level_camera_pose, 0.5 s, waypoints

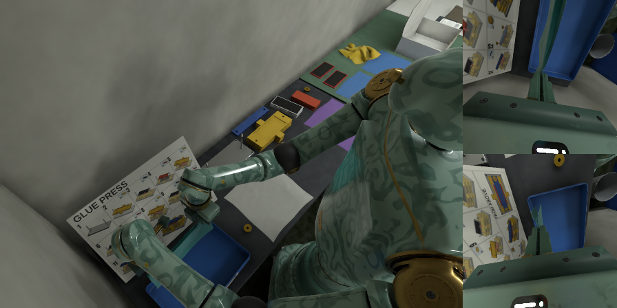R -89 807 360, 0 100 0, 77 0 -64, 3. L -208 808 219, 1 100 0, 77 -1 -64, 3. Base. Camera 992, 0 80 60, 100 0 0
R478702340500600500577500436003 L448702305501600500577499436003 B500500500

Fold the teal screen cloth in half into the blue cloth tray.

R477702340499600500576501435000 L447702305501600499577499436000
